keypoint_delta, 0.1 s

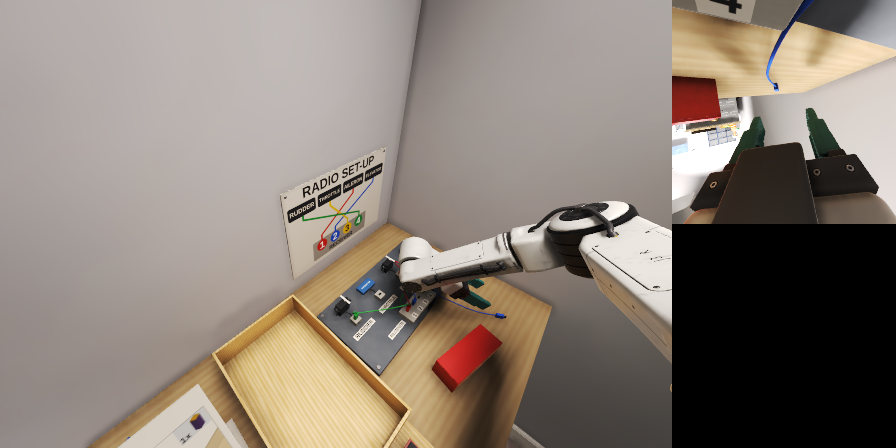R 397 578 430, 86 48 -18, 21 0 98, 60. Base. Head -45 38. Camera 654, 0 61 79, 100 0 0

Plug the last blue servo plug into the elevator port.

R507501497501501507498501493 B500500500 E501500
